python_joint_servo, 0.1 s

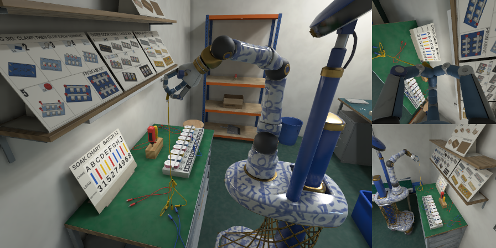R joints -74 -11 -27 89 -43 67 95, 474 185 621, 77 -1 -64, 46 -68 56, 1, tips 0 -9 130, 8 2 134, -9 2 134. Torso joints 590. Base. Camera 238 870 837, 21 -87 -43, -97 -24 0
arm.servo_j([-1.293, -0.196, -0.468, 1.558, -0.751, 1.171, 1.652])
arm.gripper.move(0.001)
arm.move_thumb(0.000, -0.009, 0.130)
arm.move_index(0.008, 0.002, 0.134)
arm.move_middle(-0.009, 0.002, 0.134)
torso.move(0.590)
base.move(0.000, 0.000, 0.000)

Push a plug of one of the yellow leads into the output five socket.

arm.servo_j([-1.295, -0.180, -0.478, 1.481, -0.716, 1.213, 1.598])
arm.gripper.move(0.000)
arm.move_thumb(0.000, -0.007, 0.128)
arm.move_index(-0.005, -0.003, 0.125)
arm.move_middle(0.004, -0.002, 0.124)
